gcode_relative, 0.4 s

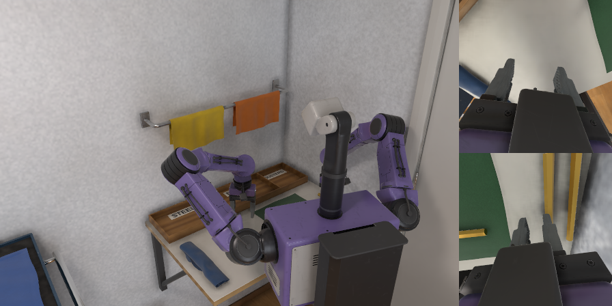R 527 -282 43, 3 -8 -100, 45 -89 9, 24. L 442 140 111, 1 0 -100, -42 -91 -1, 65. Base. Camera -752 485 1001, 87 -22 -45, -26 -97 -3

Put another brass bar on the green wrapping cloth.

T1 G91 G1 X7.7 Y-15.6 Z-7.6 A-0.8 B-0.7 C-3.7 S24.2
